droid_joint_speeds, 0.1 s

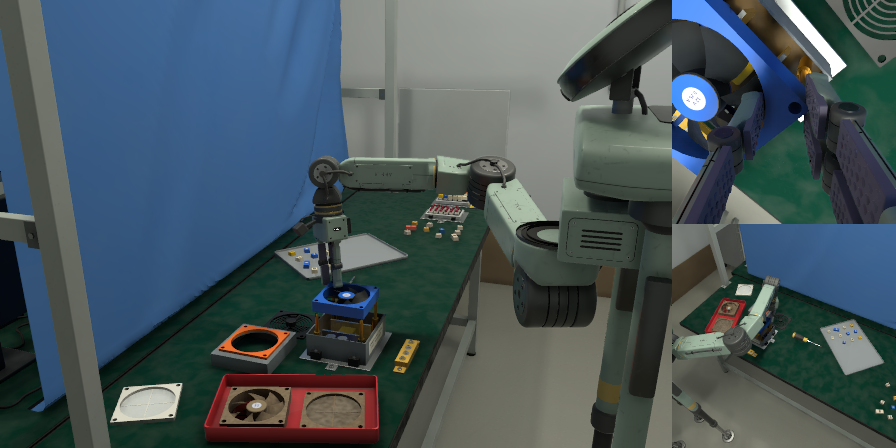R joints 72 106 -90 86 -67 95 -30, 698 -238 145, -10 11 -99, 69 -71 -15, 27. Torso joints 606. Base. Camera 240 1002 712, 32 -89 -31, -94 -34 -2

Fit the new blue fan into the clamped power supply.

[-0.02, -0.04, -0.03, -0.05, 0.00, 0.02, -0.03, 0.82, 0.000, 0.000, 0.000, 0.00]
